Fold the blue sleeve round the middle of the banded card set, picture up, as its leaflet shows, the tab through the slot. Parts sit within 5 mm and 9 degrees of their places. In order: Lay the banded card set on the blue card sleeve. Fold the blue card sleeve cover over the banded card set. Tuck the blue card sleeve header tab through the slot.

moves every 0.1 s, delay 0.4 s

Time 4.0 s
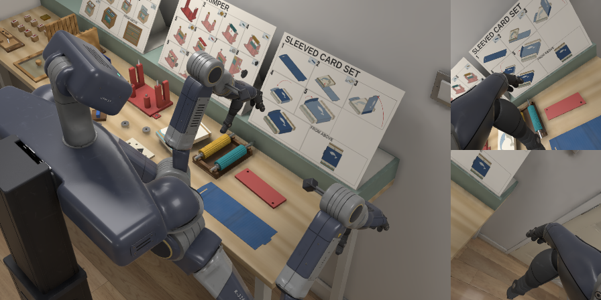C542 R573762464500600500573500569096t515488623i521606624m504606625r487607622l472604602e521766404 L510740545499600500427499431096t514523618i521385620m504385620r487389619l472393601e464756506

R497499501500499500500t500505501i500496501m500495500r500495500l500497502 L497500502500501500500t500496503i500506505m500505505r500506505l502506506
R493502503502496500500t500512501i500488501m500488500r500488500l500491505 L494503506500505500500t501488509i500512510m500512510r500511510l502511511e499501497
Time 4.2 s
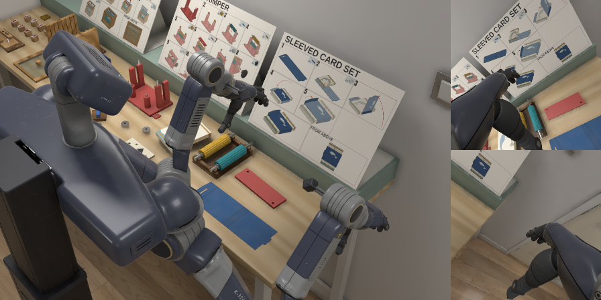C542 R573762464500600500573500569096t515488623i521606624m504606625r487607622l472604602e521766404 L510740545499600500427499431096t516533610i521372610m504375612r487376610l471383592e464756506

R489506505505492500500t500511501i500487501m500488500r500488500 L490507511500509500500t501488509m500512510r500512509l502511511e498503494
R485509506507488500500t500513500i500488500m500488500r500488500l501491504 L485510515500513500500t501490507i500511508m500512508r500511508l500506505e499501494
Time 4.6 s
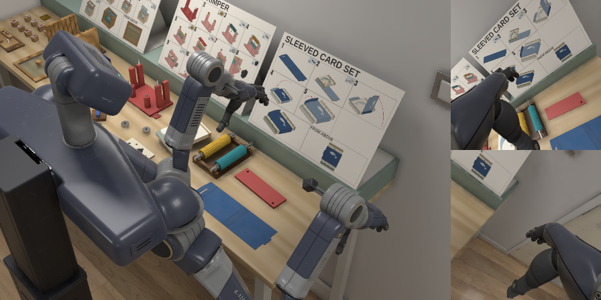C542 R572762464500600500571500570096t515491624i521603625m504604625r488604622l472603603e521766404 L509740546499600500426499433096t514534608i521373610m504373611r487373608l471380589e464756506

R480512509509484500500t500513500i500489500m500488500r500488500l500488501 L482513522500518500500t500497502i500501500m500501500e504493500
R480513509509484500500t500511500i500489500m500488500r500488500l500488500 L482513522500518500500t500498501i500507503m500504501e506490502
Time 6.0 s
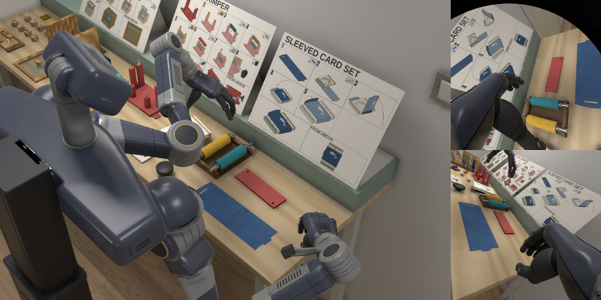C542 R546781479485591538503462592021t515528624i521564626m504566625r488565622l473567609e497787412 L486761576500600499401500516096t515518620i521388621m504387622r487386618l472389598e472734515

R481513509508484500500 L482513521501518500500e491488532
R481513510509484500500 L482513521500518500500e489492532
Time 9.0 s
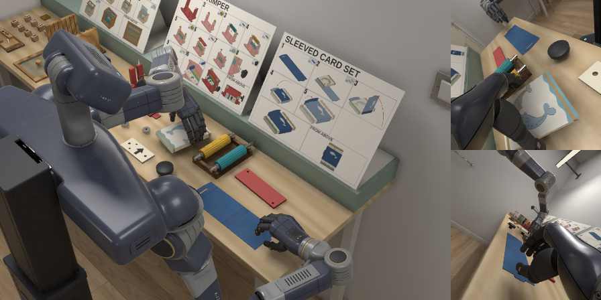C542 R523798492454574549449433554020t515529624i521564625m504564625r488565622l473567609e497789420 L464799604500600500446500584096t515519619i521387620m504386622r487386618l472389598e458727557

Lt500492504i500509504m500509503r500509504l500507505
Lt500488505i500512506m500513504r500512504l500510507
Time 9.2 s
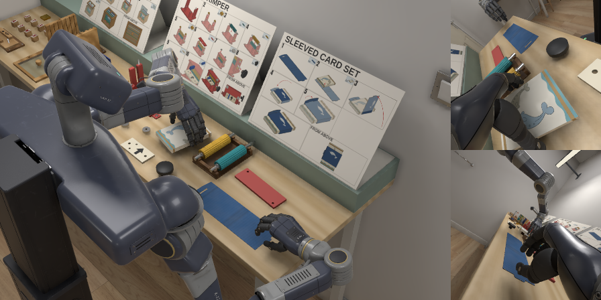C542 R523798492454574549449433554020t515529624i521564625m504564625r488565622l473567609e497789420 L464801604500600500445500584096t515519619i521387620m504386622r487386618l472389598e458728557

Li500511504r500511503
Lt500493501i500502500m500499499r500502501l500502501
Lt500476503i500509501m500501499
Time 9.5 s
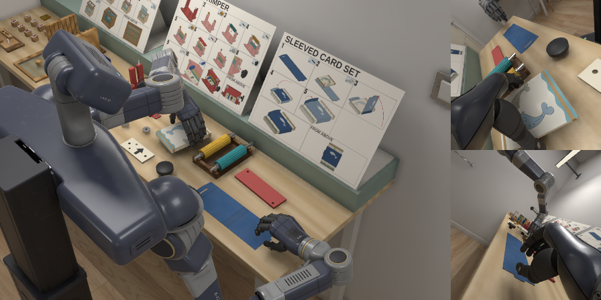C542 R523798492454574549449433554020t515529624i521564625m504564625r488565622l473567609e497789420 L464801604500600500445500584096t515519619i521387620m504387622r488386618l472390598e458728557

Lt501459502i499516503m500506500
Lt501459501i499521504m500511501r500508502
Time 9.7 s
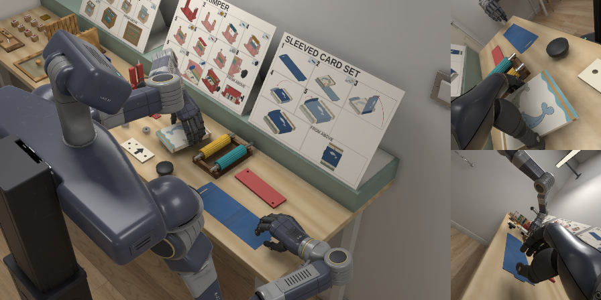C542 R523798492454574549449433554020t515529624i521564625m504564625r488565622l473567609e497789420 L464801604500600500446500584096t515513623i521394624m504395625r488395621l472397603e458728557

Lt500460502i499526506m500518503l500501501
Lt500461502i500527506l501504503
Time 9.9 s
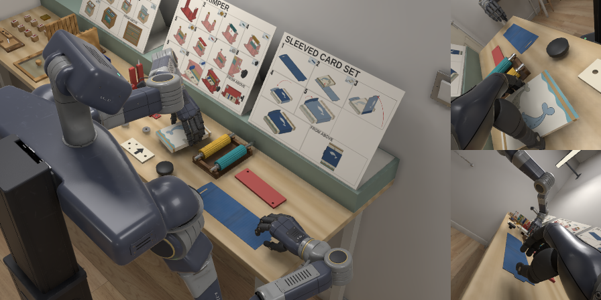C542 R523798492454574549449433554020t515529624i521564625m504564625r488565622l473567609e497789420 L464801604500600500445500584096t515512623i521395623m504394624r487395621l472398604e458728557

Lt500462503i500525506m501515502r501507501
L499494500t499466504i500520505m501512501r501504501
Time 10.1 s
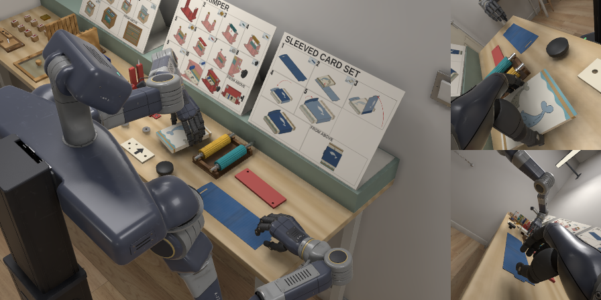C542 R523798492454574549449433554020t515529624i521564625m504564625r488565622l473567609e497789420 L464801604500600500445500584096t516507624i521393623m504393624r487393621l472397603e458728557

L499482501t499467504m501510501e501488500
L501472496t499461503i499520504m500511500r500504501e505482496
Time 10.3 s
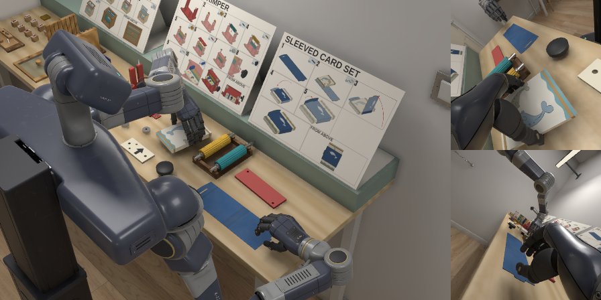C542 R523798492454574549449433554020t515529624i521564625m504564625r488565622l473567609e497789420 L464801604500600500446500584096t516508624i521394624m504395625r487395622l472397603e458728557

L504468488500499500500t500457503i499522504e510479488
L509474475500498500500t501458503i499521504e514473479
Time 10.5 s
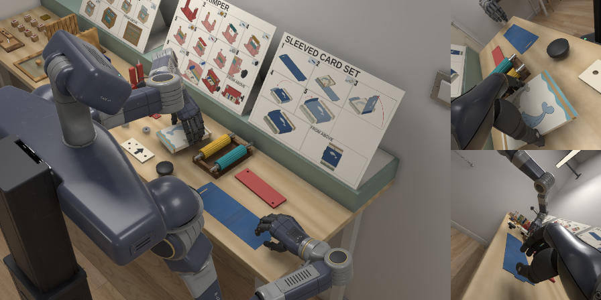C542 R523798492454574549449433554020t515529624i521564625m504564625r488565622l473567609e497789420 L464801603500600500446500584096t516510624i521395624m504396625r487396622l472401605e458728557

L516488460500498500500t501459503i499519504e520479465
L520498451500497501500t502460504m501510501e522487455
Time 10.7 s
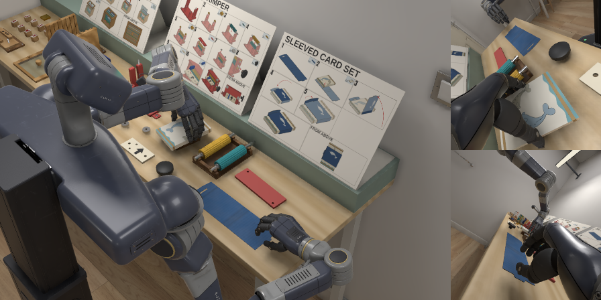C542 R523798492454574549449433554020t515529624i521564625m504564625r488565622l473567609e497789420 L464796604500600500445500584096t515511623i521396625m504397626r488396622l472401605e458725557

R500499499 L520500449500496501500e519489453
L520500450500496500500t502458503e515492453
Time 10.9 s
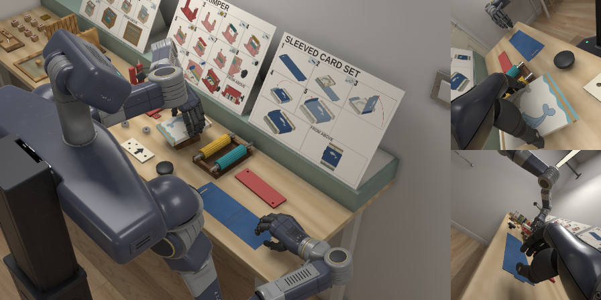C542 R523797492454574549449433554020t515529624i521564625m504564625r488565622l473567609e497789420 L466789600500600500444500583096t514511623i521397625m504397625r487396622l472401605e460721554

L520500450500497500500e511491452
L520500450499497500500t501459503e507491453
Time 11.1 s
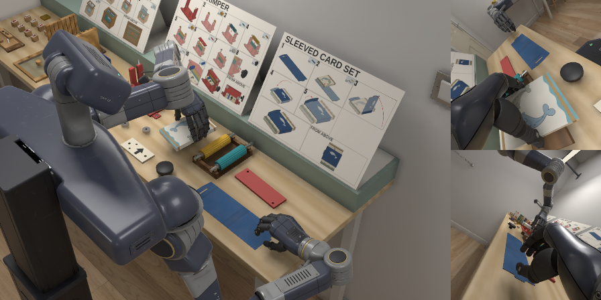C542 R523798492454574549449433554020t515529624i521564625m504564625r488565622l473567609e497789420 L469788593501600500443500582096t514511623i521397625m504397625r487396622l472401605e465715546

L520500450499496500500e503490454
L520500450500496500500t501457503i499520504e499489454
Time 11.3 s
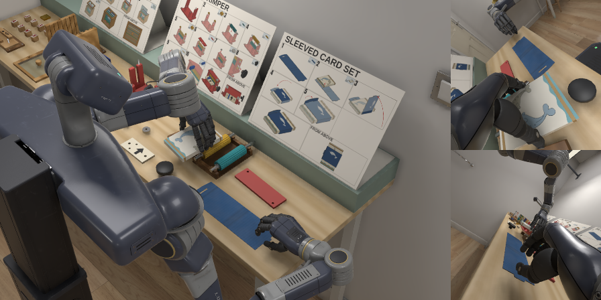C542 R523798492454574549450433554020t515529624i521564625m504564625r488565622l473567609e497789420 L474788579500600501440499580096t515511623i521397625m504397626r487397622l472401605e469713535

L520500450500497500500t501453502i499522504m500511500e496492453
L520502451500497499500t501451502i499523504m500512500e494501452
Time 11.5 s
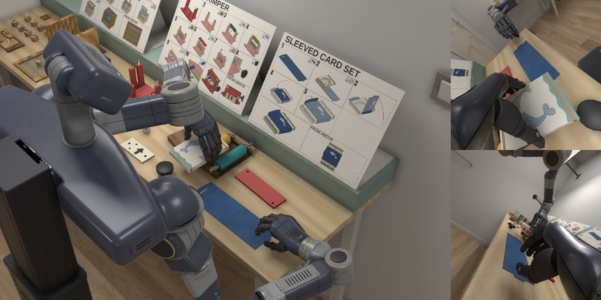C542 R523798492454574549449433554020t515529624i521564625m504564625r488565622l473567609e497789420 L479788568500600501438499579096t515511623i521397625m504397626r487397622l472401605e472711524

L518505454500497499500e492510453
L513513465499497500500e493520462
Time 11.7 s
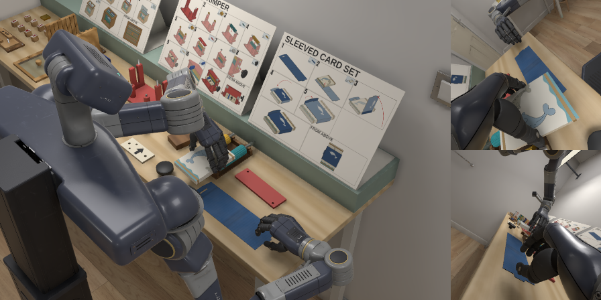C542 R523798492454574549449433554020t515529624i521564625m504564625r488565622l473567609e497789420 L484788556500600500436500577096t515511623i521397625m504397626r487397622l472401605e472708513

L507522481t501453502e498524483
L502527494
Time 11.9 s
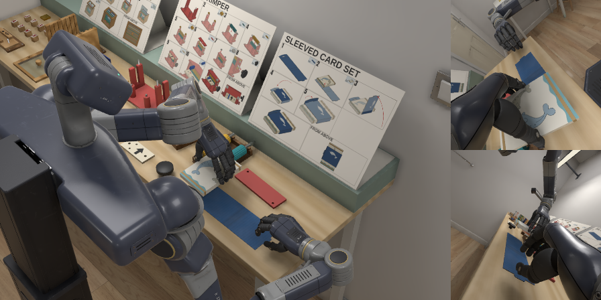C542 R523798491454574549450433554020t515529624i521564625m504564625r488565622l473567609e497789420 L488789545500600500434500575096t515511623i521397625m504397626r487397622l472401605e471706502

L500526500500500499500t501454502i500521504m501511500
L498518501
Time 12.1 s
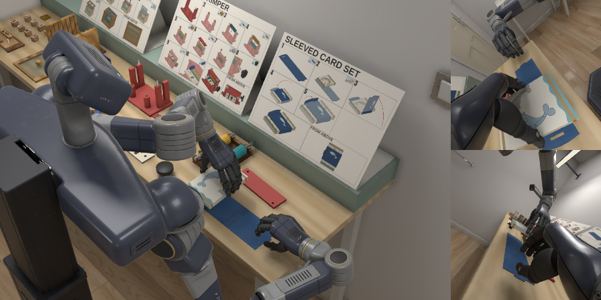C542 R523798491454574549450433554020t515529624i521564625m504564625r488565622l473567609e497789420 L492791535500600500432500574096t515511623i521397625m504397626r487397622l472401605e469708491

L498506500
L499500499
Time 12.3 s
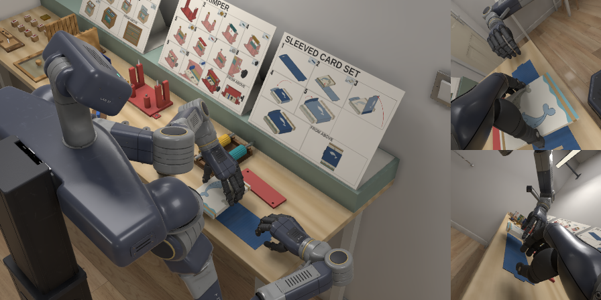C542 R523797491454574549449433554020t515529624i521564625m504564625r488565622l473567609e497789420 L494796532499600500431500573096t515511623i521397625m504397626r487397622l472401605e468714487

hold
L499499500
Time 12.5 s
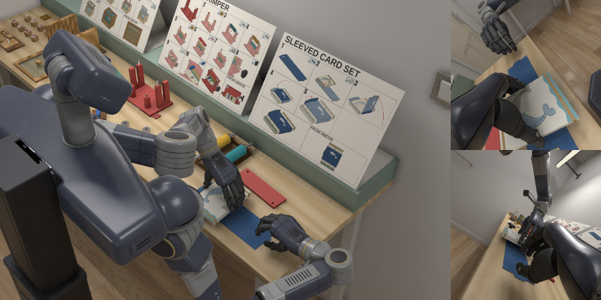C542 R523798492454574549449433554020t515529624i521564625m504564625r488565622l473567609e497788420 L494802532500600500431500573096t515511623i521397625m504397626r487397622l472401605e469718487

R497504502 L499502500
R494512505500500499500 L499506499
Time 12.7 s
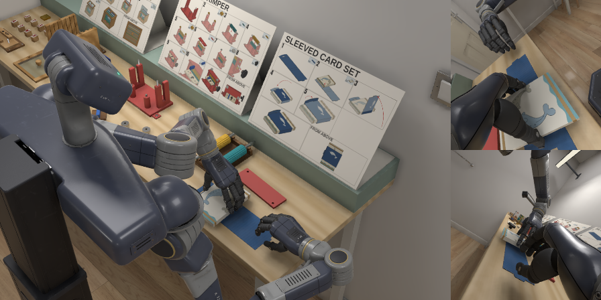C542 R523798492454574549449433554020t515529624i521564625m504564625r488565622l473567609e497788420 L494803532500600500431500573096t515511623i521397625m504397626r487397622l472401605e469719487

R493516506 L499508499500499500500
R494514505 L499509500
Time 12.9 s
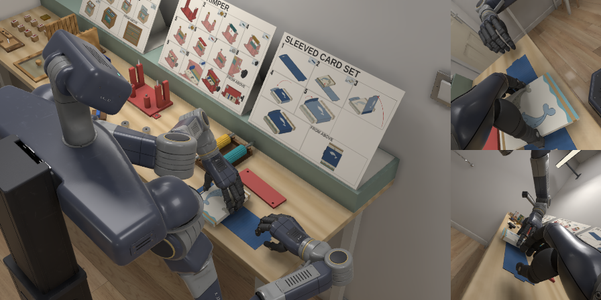C542 R523798491454574549450433554020t515529624i521564625m504564625r488565622l473567609e497789420 L494803532500600500431500573096t515511623i521397625m504397626r487397622l472401605e469719487

R494509504 L499507500
R495504504
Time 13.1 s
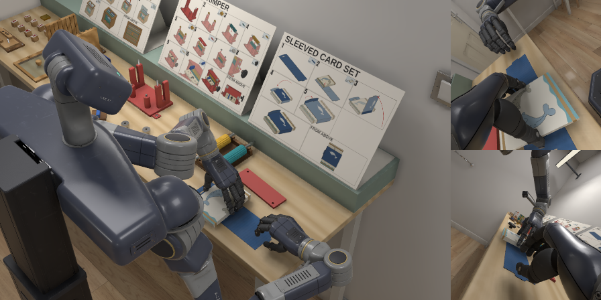C542 R522799492454574549449433554020t515529624i521564625m504564625r488565622l473567609e496789420 L494804532500600500431500573096t515511623i521397625m504397626r487397622l472401605e469719487

R496500504
R496498504
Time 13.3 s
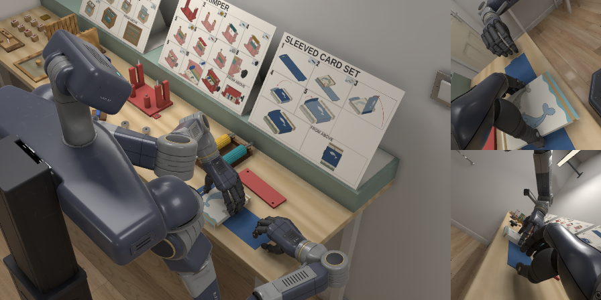C542 R521802493454574549449433554020t515529624i521564625m504564625r488565622l473567609e495789421 L494805532500600500431500572096t515511623i521397625m504397626r487397622l472401605e469720487

R496496504 L498505500
R496494503
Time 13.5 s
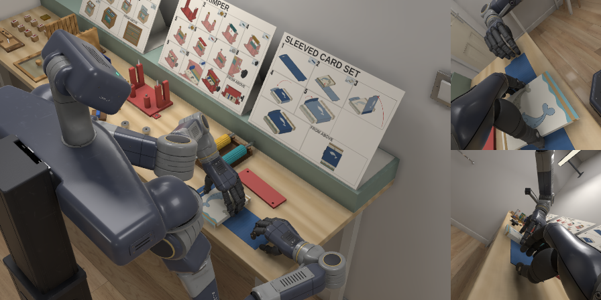C542 R520804494454574549449433554019t515530624i521564625m504564625r488565622l473567609e494790422 L494806532501600499431501572096t515511623i521397625m504398625r487397622l472401605e469721488

R496491503t499502500
R497488502
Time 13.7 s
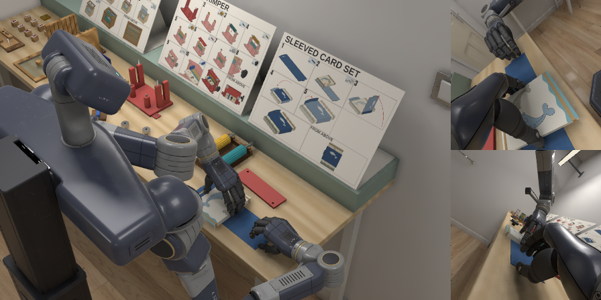C542 R519804495454574549449433554020t515530624i521564625m504564625r488565622l473567609e494790422 L494806532501600499431501572096t515511623i521397625m504398625r487397622l472401605e469721488

R496484503t499505499 Lt503453503i499521504
R495481504t500506499
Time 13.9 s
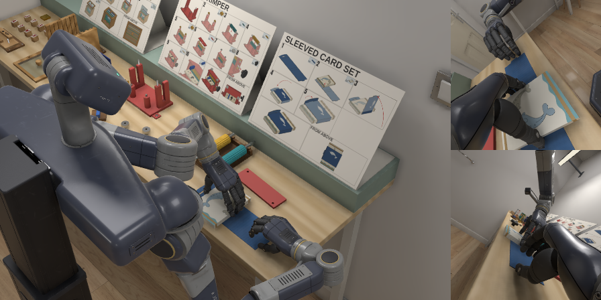C542 R519804495455575549449433554022t515527625i521564625m504564625r488565622l473567609e493790422 L494806532501600499431501572096t515511623i521397625m504398625r487397622l472401605e469721488

R494480506t500508499
R492480507t500508498
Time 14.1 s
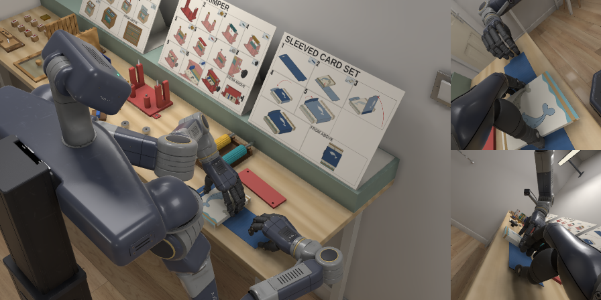C542 R519802496455575549449434555024t515525625i521564625m504564625r488565622l473567609e493790422 L494806532501600499431501572096t515511623i521397625m504398625r487397622l472401605e469721488

R491481508t500509498 Lt502455503i499519504m500509501
R490482510t500509498e504500499 Lt502456504
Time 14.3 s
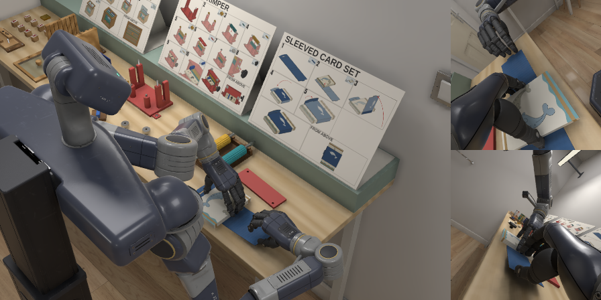C542 R518798496455575549449434555025t515524625i521564625m504564625r488565622l473567609e494790422 L494806532501600499431501572096t515512623i521397625m504398625r487397622l472401605e469721488

R493485507 Lt502458504i499518504e500501500
R500490499
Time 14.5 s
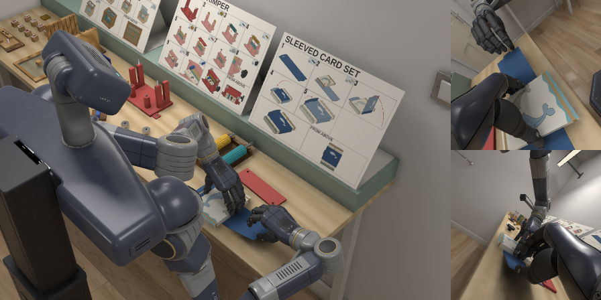C542 R518795497455575548449434555025t515525625i521564625m504564625r488565622l473567609e494790422 L494806532501600499431501572096t515512623i521397625m504398625r487397622l472401605e469721488

R504494495 Lt502459504i499517504r500502500
R503497496t500497501 Lt502460504
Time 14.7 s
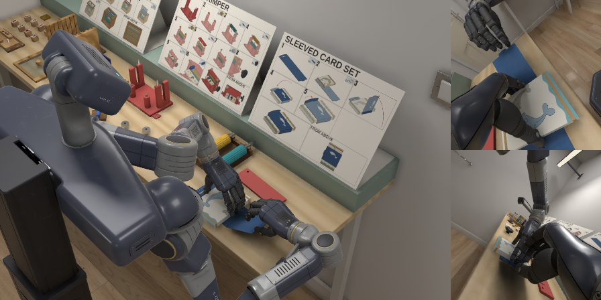C542 R516789499455575548449434555020t515529624i521564625m504564625r488565622l473567609e495790422 L494806532501600499431501572096t515512623i521397625m504398625r487397622l472401605e469721488

Rt500495501
Lm500509501r501504501
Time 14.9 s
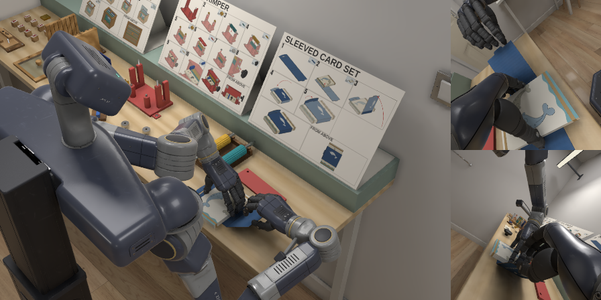C542 R515786500455575548449434554016t515534623i521564625m504564625r488565622l473567609e496790422 L494806532501600499431501572096t515512623i521396625m504397626r487397622l472401605e469721488

hold
R500501499t500491500i500508500m500508500r500508500l500508500 L498504500t501481504i500509502m500505500r500502500
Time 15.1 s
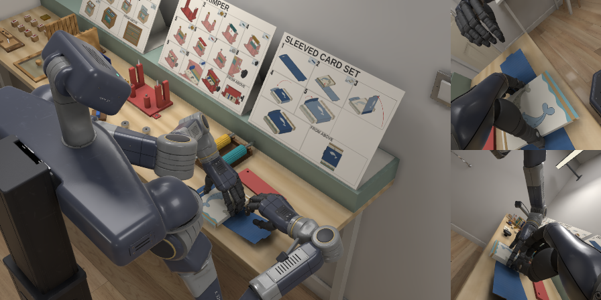C542 R516785498454575549449433554015t515535623i521564625m504564625r488565622l473567609e497789422 L494806532501600499431501572096t515511623i521396625m504397626r487397622l472401605e469721488

R500504498t500483500i500516500m500516500r500511500l501513500 L498501500t499500500i500499500m500501500r499500500
R501507498t500483500i500516500m500516500r500516500l500516500 L498500500t500501500i500499500m500499500r500498500l500498499
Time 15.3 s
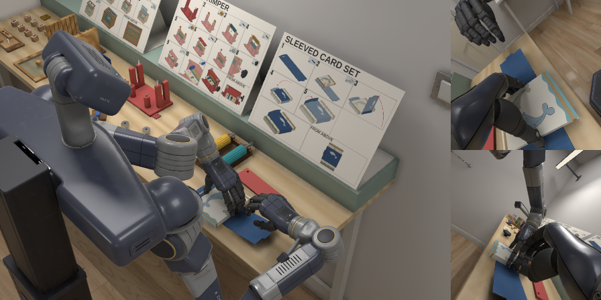C542 R516785498454574549449433554017t515532624i521564625m504564625r488565622l473567609e497789421 L494806532501600499431501572096t515511623i521396625m504397626r487396622l472401605e469721488

R501509498m500511500 Lt500502499i500497499m500497500r500497500l500497498
R501509497i500504500 L498496500499500499500t500502499i500496498m500496499r500496499l500495497
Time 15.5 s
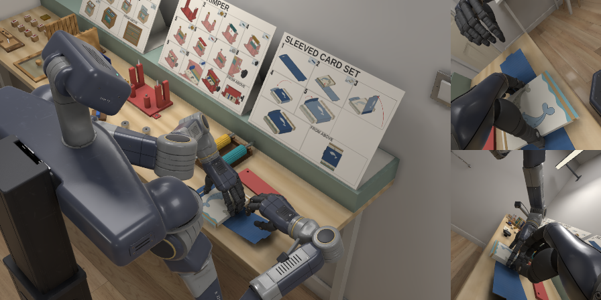C542 R516785498454574549449433554020t515530624i521565625m504564625r488565622l473567609e497789421 L494806532501600499431501572096t515511623i521396625m504397626r488397622l472401605e469721488

R501510497 L498488500496500496500t500506497i500492496m500493497r500493497l500492495
R501510498r500501500 L500484503493499494500t500505497i500495497m500494497r500494497
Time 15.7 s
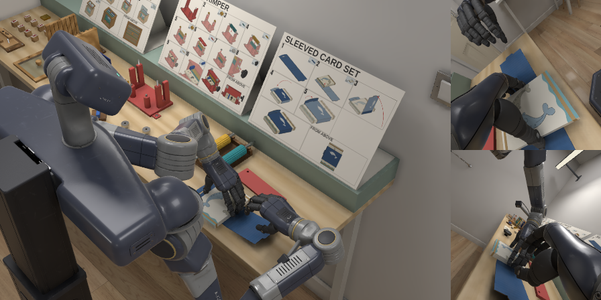C542 R517787498454574549449433554041t515519624i521575625m504575626r488573622l473577610e496789421 L494806532501600499431501572096t515513623i521395624m504396625r487396622l472401605e469721488

R500510499 L504485507490496493500t500503498
R500510499 L509488510487494494500t502500500l499498499e507491532
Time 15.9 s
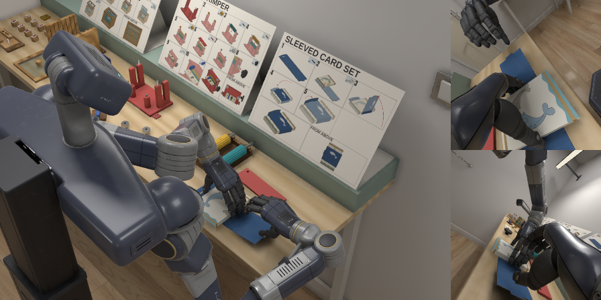C542 R517789497454574549449433554054t515512624i521581625m504581626r487581622l473584609e496790421 L494806532500600499431501572096t515514622i521393624m504394625r487394622l472399604e469721488

R500510499500499500500 L511491512486492495500l499498499e506494535
R500509499 L511493513486492495500
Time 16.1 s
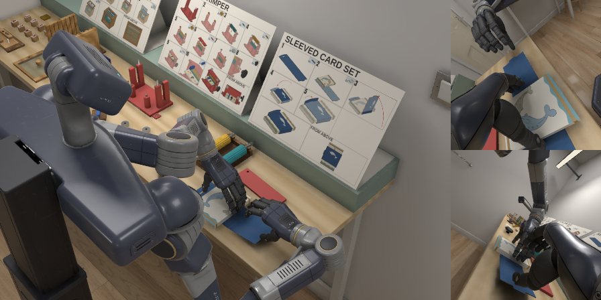C542 R518791497454574549449433554056t515512624i521582625m504582626r487582622l472584609e495790421 L494802532504600495431506572096t515518621i521389622m504390624r487390620l472394601e469719489

R499508499 L511494513486492495500t498500499
R499508499 L512494513486491495500
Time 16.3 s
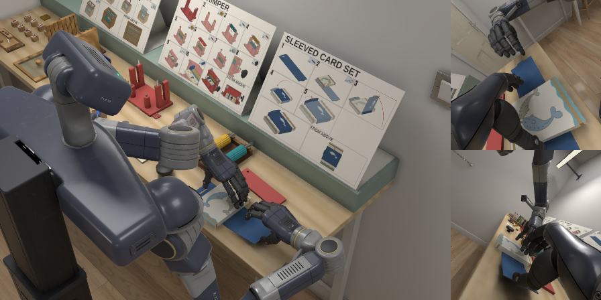C542 R518793496454574549449433554056t515511624i521582625m504582626r487583622l472584609e495790422 L496799533510599487429516568096t515519619i521388621m504388622r487388619l472392599e471718494

R499508500 L512494512486491495500t498500500
R498507501 L512494512487491495500
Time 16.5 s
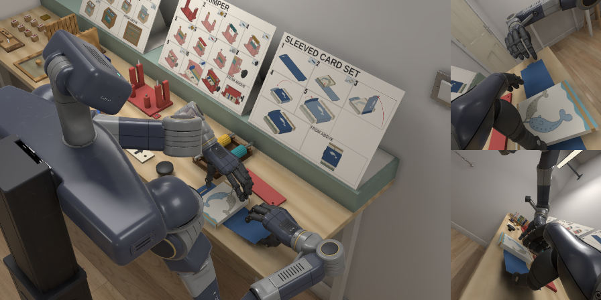C542 R518795496454574549449433554056t515511624i521582625m504582626r487583622l472584609e495790422 L498798535513597479426523563096t517519620i521388621m504388622r487387619l472391599e472716501

R496504503 L511494512487492495500
R495501504 L509495511488493496500e497502525
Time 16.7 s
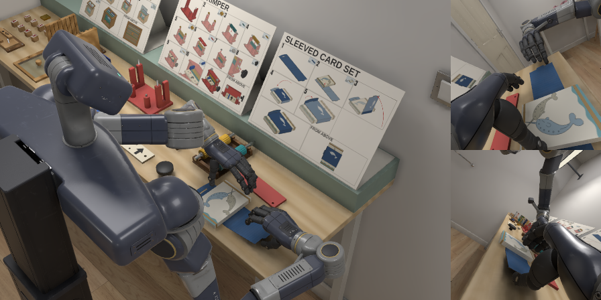C542 R518798496454574549449433554056t515511624i521582625m504582626r487583622l472584609e494790422 L502796538519593468423535554096t516518620i521388621m504388622r487387619l471390598e473717508

R495500504 L508498509490494497500e497503520
R493497505 L505502506494496497500e498506513
